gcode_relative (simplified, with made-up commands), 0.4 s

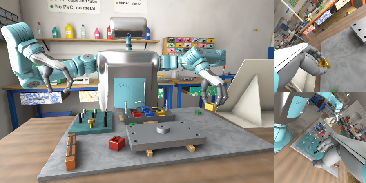R 430 -315 1035, 0 0 -100, 9 100 0, 41, tips 15 19 124, 24 75 125, 6 75 125. L 509 290 971, 2 1 -100, -90 -43 -2, 28, tips 15 -25 124, 23 -68 125, 6 -68 125. Base. Camera 1033 -118 1136, -96 18 -19, 18 98 0

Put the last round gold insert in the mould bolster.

T2 G91 G1 X-15.7 Y-27.6 Z42.0 A0.4 B0.8 C-28.1 S13.8
